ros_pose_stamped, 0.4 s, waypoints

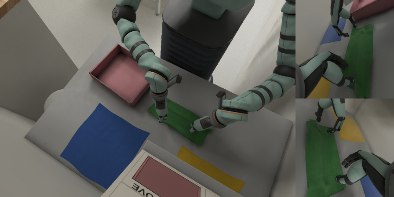R 460 78 851, -16 -10 -98, 77 60 -19, 34, tips 12 16 105, 18 63 106, 4 63 106. L 428 239 851, -16 10 -98, -79 59 19, 34, tips 12 -16 105, 18 -62 105, 3 -63 105. Base. Camera 674 181 1598, -28 -23 -93, -57 82 -3
right_pose: {position: {x: 0.4601, y: 0.0779, z: 0.8513}, orientation: {x: -0.437, y: -0.894, z: 0.080, w: 0.048}}
right_gripper: {position: 0.0339}
right_thumb: {thumb_x: 0.0122, thumb_y: 0.0164, thumb_z: 0.1047}
right_index: {index_x: 0.0176, index_y: 0.0628, index_z: 0.1058}
right_middle: {middle_x: 0.0036, middle_y: 0.0630, middle_z: 0.1055}
left_pose: {position: {x: 0.4284, y: 0.2387, z: 0.8513}, orientation: {x: 0.446, y: -0.890, z: -0.081, w: 0.049}}
left_gripper: {position: 0.0339}
left_thumb: {thumb_x: 0.0125, thumb_y: -0.0160, thumb_z: 0.1047}
left_index: {index_x: 0.0180, index_y: -0.0623, index_z: 0.1055}
left_middle: {middle_x: 0.0033, middle_y: -0.0627, middle_z: 0.1051}
base: {forward: 0.0000, left: 0.0000, turn_left: 0.000}

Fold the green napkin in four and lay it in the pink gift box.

right_pose: {position: {x: 0.4643, y: 0.1033, z: 0.8514}, orientation: {x: -0.245, y: -0.969, z: 0.038, w: 0.014}}
right_gripper: {position: 0.0341}
right_thumb: {thumb_x: 0.0123, thumb_y: 0.0161, thumb_z: 0.1047}
right_index: {index_x: 0.0176, index_y: 0.0626, index_z: 0.1059}
right_middle: {middle_x: 0.0034, middle_y: 0.0623, middle_z: 0.1055}
left_pose: {position: {x: 0.4036, y: 0.2091, z: 0.8518}, orientation: {x: 0.243, y: -0.969, z: -0.041, w: 0.016}}
left_gripper: {position: 0.0344}
left_thumb: {thumb_x: 0.0126, thumb_y: -0.0161, thumb_z: 0.1047}
left_index: {index_x: 0.0181, index_y: -0.0631, index_z: 0.1053}
left_middle: {middle_x: 0.0033, middle_y: -0.0625, middle_z: 0.1050}
